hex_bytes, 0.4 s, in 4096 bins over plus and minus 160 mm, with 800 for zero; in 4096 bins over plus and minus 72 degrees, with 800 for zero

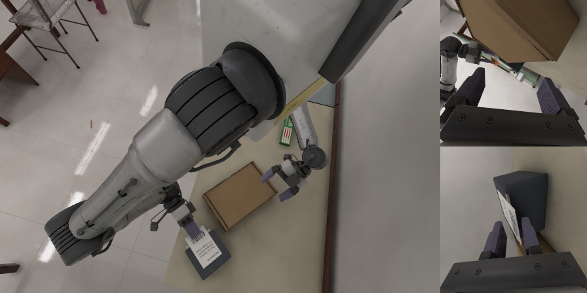R -55 840 52, 57 35 -74, -21 94 28, 28. L 225 790 197, -69 57 -44, 70 41 -58, 88. Base. Camera 923, 4 91 41, 100 -4 0

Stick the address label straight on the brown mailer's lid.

7FB8017FD7FA8017FFFEB800800800800800800107800800800
